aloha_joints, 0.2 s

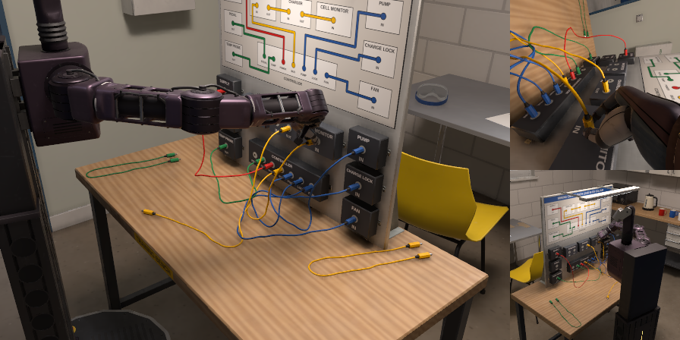R joints 90 44 -97 51 143 -62 -126, 644 -237 1050, 60 16 -78, -25 97 0, 2, tips 14 28 104, 14 48 105, 6 38 53, -8 36 47, -18 35 43. Torso joints 712. Base. Camera 45 -1299 1568, 34 83 -45, 93 -38 0
[1.570, 0.769, -1.691, 0.891, 2.496, -1.083, -2.203, 0.03, 0.014, 0.028, 0.104, 0.014, 0.048, 0.105, 0.006, 0.038, 0.053, -0.008, 0.036, 0.047, -0.018, 0.035, 0.043, 0.712, 0.000, 0.000, 0.000]

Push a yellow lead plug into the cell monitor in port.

[1.559, 0.730, -1.681, 0.818, 2.502, -1.105, -2.226, 0.00, 0.016, 0.054, 0.092, 0.018, 0.024, 0.092, 0.006, 0.037, 0.054, -0.008, 0.036, 0.046, -0.018, 0.035, 0.043, 0.712, 0.000, 0.000, 0.000]
